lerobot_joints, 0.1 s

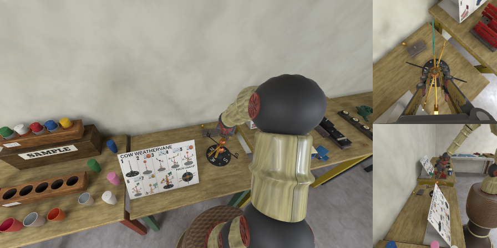R joints 23 1 33 111 -36 15 -123, 518 -251 1001, 30 -29 -91, -72 -70 -1, 20. Torso joints 250. Base. Camera 51 163 1741, 64 -23 -74, -33 -94 0
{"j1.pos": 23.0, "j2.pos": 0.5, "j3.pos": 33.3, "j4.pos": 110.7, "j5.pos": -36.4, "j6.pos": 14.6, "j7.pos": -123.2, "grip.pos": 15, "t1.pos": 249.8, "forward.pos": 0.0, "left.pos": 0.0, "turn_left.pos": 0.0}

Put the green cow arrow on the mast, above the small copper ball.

{"j1.pos": 23.0, "j2.pos": 0.5, "j3.pos": 33.3, "j4.pos": 110.8, "j5.pos": -36.4, "j6.pos": 14.6, "j7.pos": -123.2, "grip.pos": 27, "t1.pos": 249.8, "forward.pos": 0.1, "left.pos": 0.1, "turn_left.pos": 0.0}
